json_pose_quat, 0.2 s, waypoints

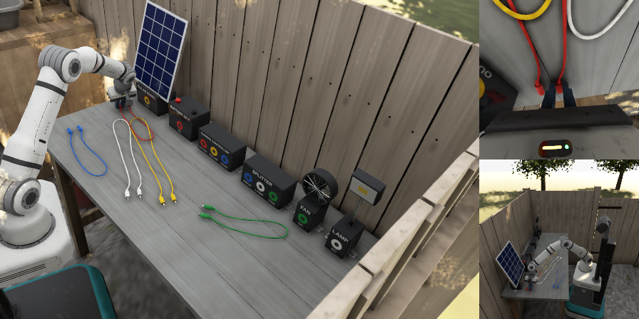R 505 503 16, -5 42 -91, -99 -11 1, 13. Base. Camera 166 -963 986, 43 63 -65, 87 -49 11
{"arm": {"position": [0.505, 0.503, 0.016], "rotation": [0.143, -0.726, 0.653, 0.163], "gripper": 0.013}, "base": [0.000, 0.000, 0.000]}

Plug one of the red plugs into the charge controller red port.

{"arm": {"gripper": 0.000}}
